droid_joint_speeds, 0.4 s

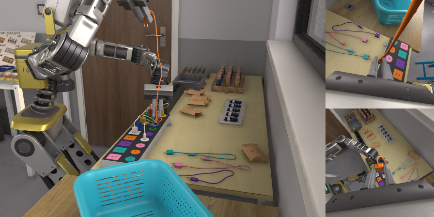R joints 112 51 -54 92 -65 101 -1, 412 -195 1239, 34 54 -77, 85 -53 0, 22. L joints 80 6 -86 79 -82 50 -24, 447 -179 888, -3 -71 -71, -100 0 3, 11. Torso joints 333. Base. Camera 522 -1292 1320, -4 94 -34, 100 5 0

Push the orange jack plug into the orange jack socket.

[0.00, 0.00, 0.00, 0.00, 0.00, 0.00, 0.00, 1.00, 0.00, 0.00, 0.00, 0.00, 0.00, 0.00, 0.00, 1.00, 0.000, 0.123, -0.010, -0.406]
